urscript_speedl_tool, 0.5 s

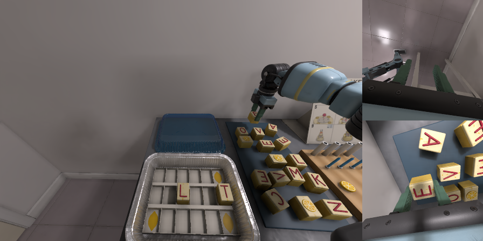R 372 357 492, 0 100 0, -6 0 -100, 45. L -415 290 57, 0 100 1, 1 -1 100, 50. Base. Head -10 38. Camera 448, 0 62 78, 100 0 0

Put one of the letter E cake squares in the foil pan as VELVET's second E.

speedl(in_tool([-0.132, 0.179, -0.047, 0.00, 0.00, 0.00]), a=5) # right
rq_move(157) # right
speedl(in_tool([0.000, 0.000, 0.000, 0.00, 0.00, 0.00]), a=5) # left
rq_move(140) # left
set_base([0.000, 0.000, 0.000])
set_head([0.00, 0.00])
